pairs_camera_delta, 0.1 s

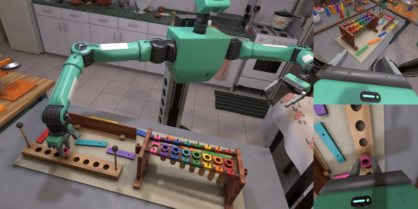R -409 205 865, -10 79 61, -21 58 -79, 33. L 553 -35 892, -81 58 7, -36 -59 72, 110. Base. Camera 811, 10 -79 -60

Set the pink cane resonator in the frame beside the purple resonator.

R: position x=+0 y=-1 z=-1 rotation rx=-0.1 ry=+0.0 rz=+0.0 grip=-7 | L: position x=+0 y=+0 z=+0 | base forward=+0 left=+0 turn_left=+0.0
